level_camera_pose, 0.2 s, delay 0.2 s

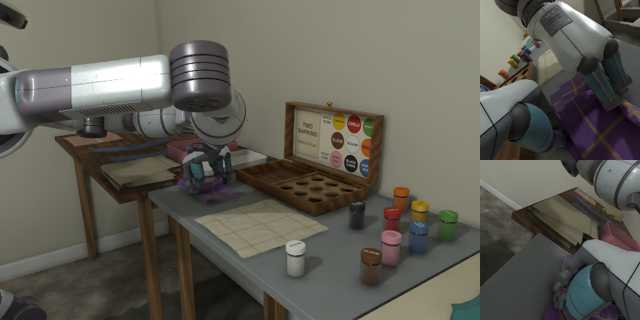R -164 479 1289, -2 100 1, -58 -2 82, 0, tips 22 55 149, 30 72 152, 6 72 152. L -86 476 1387, 8 100 2, -61 3 79, 0, tips 19 -54 154, 27 -64 155, 5 -60 154. Base. Camera 497, -1 28 96, 100 4 0
R459620572498600501442498582000t500500500i500500500m500500500 L478619597508600502439503579000t500500500i500500500m500500500 B500500500

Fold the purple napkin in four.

R460621571498600501442498582000t502517494i499483495m500495499 L479620597507600503439503579000t507468486i502522490m501509495
